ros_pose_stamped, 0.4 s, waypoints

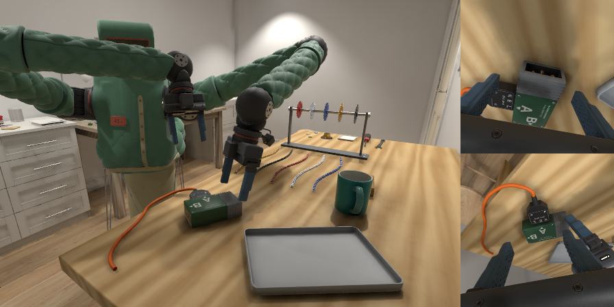R 544 268 170, 42 14 -90, -31 95 0, 68. L 645 378 65, 8 -25 -97, 95 31 0, 100. Camera 1218 305 338, -95 11 -30, 11 99 0
right_pose: {position: {x: 0.5439, y: 0.2679, z: 0.1695}, orientation: {x: -0.151, y: 0.963, z: 0.036, w: 0.222}}
right_gripper: {position: 0.0680}
left_pose: {position: {x: 0.6450, y: 0.3775, z: 0.0649}, orientation: {x: 0.583, y: 0.802, z: -0.078, w: 0.104}}
left_gripper: {position: 0.1000}

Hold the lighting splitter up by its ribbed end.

right_pose: {position: {x: 0.5437, y: 0.2678, z: 0.1709}, orientation: {x: -0.151, y: 0.963, z: 0.036, w: 0.221}}
left_pose: {position: {x: 0.6465, y: 0.3763, z: 0.0621}, orientation: {x: 0.583, y: 0.802, z: -0.078, w: 0.104}}
